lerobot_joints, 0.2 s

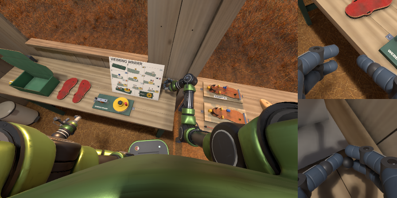R joints 12 9 99 -133 106 -158, 611 -183 875, 68 36 -64, 67 -65 35, 7, tips 0 -14 145, 12 6 146, -12 13 147. L joints 76 -20 135 64 -103 50, 321 478 942, 65 41 -64, 53 -85 0, 24, tips 0 21 145, 12 -20 147, -12 -20 146. Torso joints 597. Base. Head -4 62. Camera 97 -4 1584, 47 -3 -88, -7 -100 0
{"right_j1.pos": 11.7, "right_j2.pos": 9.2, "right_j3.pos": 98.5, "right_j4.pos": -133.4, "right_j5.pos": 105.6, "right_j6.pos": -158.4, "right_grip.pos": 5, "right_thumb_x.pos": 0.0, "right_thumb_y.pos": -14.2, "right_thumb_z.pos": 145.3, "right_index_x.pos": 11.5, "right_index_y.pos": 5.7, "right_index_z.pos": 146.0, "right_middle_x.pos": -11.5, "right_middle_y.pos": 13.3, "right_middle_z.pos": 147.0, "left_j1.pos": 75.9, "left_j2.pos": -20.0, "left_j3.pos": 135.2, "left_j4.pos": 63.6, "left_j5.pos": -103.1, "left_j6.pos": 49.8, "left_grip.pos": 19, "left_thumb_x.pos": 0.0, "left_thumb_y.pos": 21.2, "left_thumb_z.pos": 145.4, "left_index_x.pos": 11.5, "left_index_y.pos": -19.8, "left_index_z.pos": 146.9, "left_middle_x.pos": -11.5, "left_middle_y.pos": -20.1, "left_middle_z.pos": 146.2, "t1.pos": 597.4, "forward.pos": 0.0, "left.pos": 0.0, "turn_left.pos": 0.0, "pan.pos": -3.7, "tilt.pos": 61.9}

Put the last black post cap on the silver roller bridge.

{"right_j1.pos": 13.1, "right_j2.pos": -0.1, "right_j3.pos": 110.5, "right_j4.pos": -129.5, "right_j5.pos": 107.4, "right_j6.pos": -158.8, "right_grip.pos": 0, "right_thumb_x.pos": 0.0, "right_thumb_y.pos": -10.2, "right_thumb_z.pos": 143.3, "right_index_x.pos": 11.5, "right_index_y.pos": 4.7, "right_index_z.pos": 145.0, "right_middle_x.pos": -11.5, "right_middle_y.pos": 8.3, "right_middle_z.pos": 145.0, "left_j1.pos": 75.9, "left_j2.pos": -20.0, "left_j3.pos": 135.1, "left_j4.pos": 63.6, "left_j5.pos": -103.1, "left_j6.pos": 49.9, "left_grip.pos": 19, "left_thumb_x.pos": 0.0, "left_thumb_y.pos": 21.3, "left_thumb_z.pos": 145.4, "left_index_x.pos": 11.5, "left_index_y.pos": -20.5, "left_index_z.pos": 146.9, "left_middle_x.pos": -11.5, "left_middle_y.pos": -20.2, "left_middle_z.pos": 146.2, "t1.pos": 597.4, "forward.pos": 0.0, "left.pos": 0.0, "turn_left.pos": 0.0, "pan.pos": -3.7, "tilt.pos": 61.9}
